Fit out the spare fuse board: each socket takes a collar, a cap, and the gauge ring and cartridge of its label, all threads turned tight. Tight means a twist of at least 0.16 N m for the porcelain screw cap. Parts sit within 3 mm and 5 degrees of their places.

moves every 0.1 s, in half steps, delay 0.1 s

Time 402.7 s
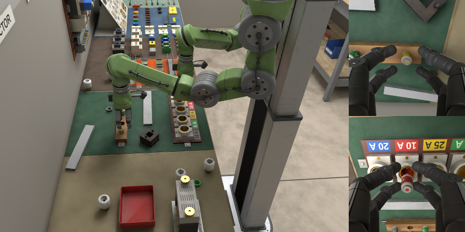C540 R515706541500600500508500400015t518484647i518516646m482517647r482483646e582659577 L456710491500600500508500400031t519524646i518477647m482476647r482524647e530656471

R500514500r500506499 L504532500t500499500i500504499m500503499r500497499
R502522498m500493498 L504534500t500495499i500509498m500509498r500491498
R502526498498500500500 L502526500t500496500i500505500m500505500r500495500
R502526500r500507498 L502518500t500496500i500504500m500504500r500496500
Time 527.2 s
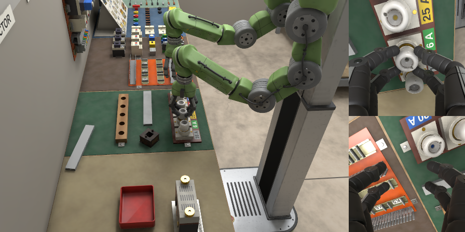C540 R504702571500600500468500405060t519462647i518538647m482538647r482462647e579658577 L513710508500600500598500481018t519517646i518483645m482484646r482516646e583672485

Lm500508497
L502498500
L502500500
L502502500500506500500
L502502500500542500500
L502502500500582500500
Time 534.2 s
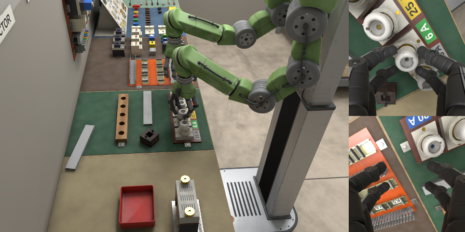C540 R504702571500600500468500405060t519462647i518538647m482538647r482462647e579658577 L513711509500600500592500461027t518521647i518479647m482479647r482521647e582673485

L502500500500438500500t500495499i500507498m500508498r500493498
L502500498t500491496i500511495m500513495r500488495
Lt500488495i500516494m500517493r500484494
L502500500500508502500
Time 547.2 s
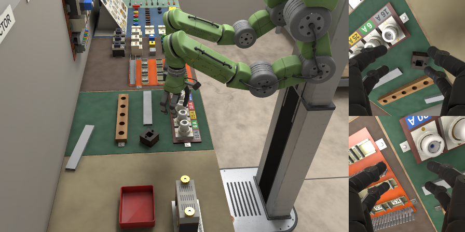C540 R504703571500600500468500405060t519462647i518538647m482538647r482462647e579658577 L507687480500600500452500412060t518538646i518462646m482462647r482538647e580652479

L529572462498482500500e542514495
L515576485500480502500
L506558496500482502500
L500528500498490500500
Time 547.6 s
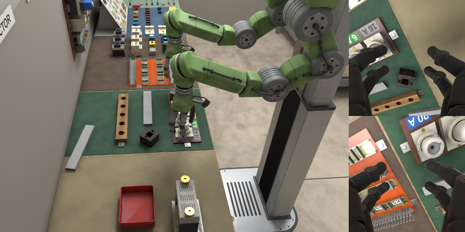C540 R504702571500600500468500405060t519462647i518538647m482538647r482462647e578658577 L512700472500600500465500406060t518538646i518462646m482462647r482538647e586657478

L502510500498496500500
hold
hold
hold
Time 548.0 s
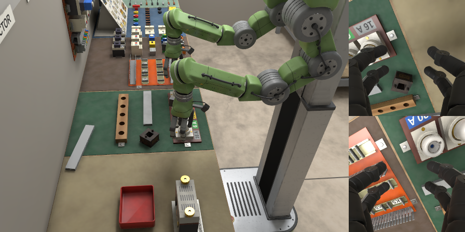C540 R504703571500600500468500405060t519462647i518538647m482538647r482462647e578658577 L512703472500600500468499405060t518538646i518462646m482462647r482538647e587658478

hold
hold
hold
hold
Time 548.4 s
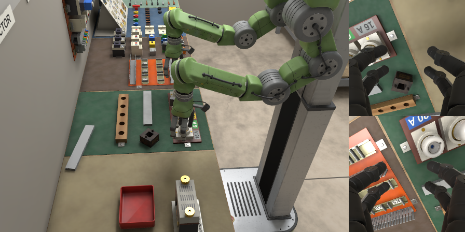C540 R504703571500600500468500405060t519462647i518538647m482538647r482462647e578658577 L512703472500600499468499405060t518538646i518462646m482462647r482538647e587658478

hold
hold
hold
hold
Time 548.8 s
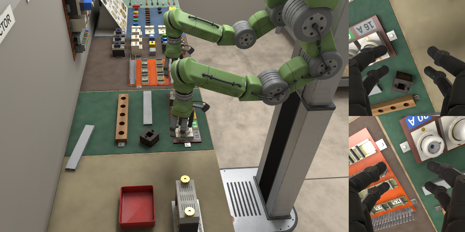C540 R504703571500600500468500405060t519462647i518538647m482538647r482462647e578658577 L512702472500600499468499405060t518538646i518462646m482462647r482538647e587658478

hold
hold
hold
hold
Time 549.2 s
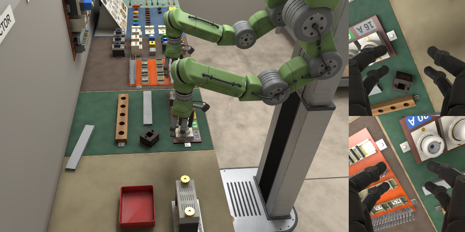C540 R504703571500600500468500405060t519462647i518538647m482538647r482462647e578658577 L512703472500600499468499405060t518538646i518462646m482462647r482538647e587658478

done
